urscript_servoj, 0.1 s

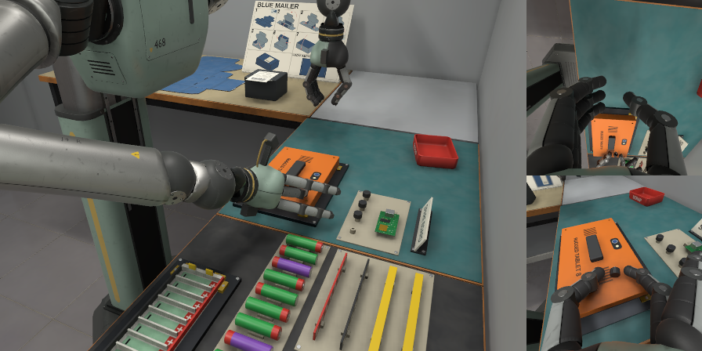R joints 63 71 -99 125 -10 8 145, 433 -81 48, 25 87 -43, 96 -27 1, 27, tips 0 -23 145, 23 101 131, 0 22 147, -23 102 129. L joints 130 49 -127 132 -70 15 -13, 406 245 123, 0 0 -100, 100 0 0, 26, tips 0 23 145, 23 -20 146, 0 -21 147, -23 -20 147. Torso joints 661. Base. Camera 669 -722 467, -36 79 -50, 91 41 -1
servoj([1.1056, 1.2329, -1.7280, 2.1834, -0.1679, 0.1444, 2.5284]) # right
rq_move(200) # right
set_thumb([0.000, -0.023, 0.145]) # right
set_index([0.023, 0.101, 0.131]) # right
set_middle([0.000, 0.022, 0.147]) # right
set_ring([-0.023, 0.102, 0.129]) # right
servoj([2.2649, 0.8621, -2.2183, 2.3038, -1.2204, 0.2614, -0.2266]) # left
rq_move(203) # left
set_thumb([0.000, 0.023, 0.145]) # left
set_index([0.023, -0.020, 0.146]) # left
set_middle([0.000, -0.021, 0.147]) # left
set_ring([-0.023, -0.020, 0.147]) # left
set_torso([0.661])
set_base([0.000, 0.000, 0.0000])

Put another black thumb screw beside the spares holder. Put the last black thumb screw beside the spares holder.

servoj([1.1043, 1.2320, -1.7284, 2.1827, -0.1670, 0.1435, 2.5279]) # right
rq_move(205) # right
set_thumb([0.000, -0.021, 0.145]) # right
set_index([0.023, 0.103, 0.129]) # right
set_middle([0.000, 0.020, 0.147]) # right
rq_move(204) # left
set_thumb([0.000, 0.022, 0.144]) # left
set_index([0.023, -0.020, 0.147]) # left
set_ring([-0.023, -0.020, 0.146]) # left
set_base([0.000, 0.000, 0.0003])
